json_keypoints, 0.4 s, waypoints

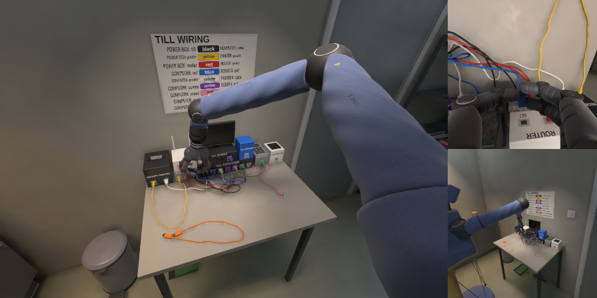R 858 -92 910, 14 13 -98, 3 99 14, 5, tips 0 -17 159, 15 6 160, -15 16 160. Base. Head -17 32. Camera 144 -31 1501, 81 -25 -54, -29 -96 0
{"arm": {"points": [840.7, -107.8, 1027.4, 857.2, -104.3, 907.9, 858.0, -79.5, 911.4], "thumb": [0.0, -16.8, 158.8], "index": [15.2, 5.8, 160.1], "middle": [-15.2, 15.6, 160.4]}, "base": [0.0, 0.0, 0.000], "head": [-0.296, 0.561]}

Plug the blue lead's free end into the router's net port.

{"arm": {"points": [848.3, -107.3, 1024.5, 866.1, -98.3, 905.7, 866.7, -78.5, 909.0], "thumb": [0.0, -2.2, 149.7], "index": [15.2, -5.3, 153.6], "middle": [-15.2, 3.7, 154.4]}}
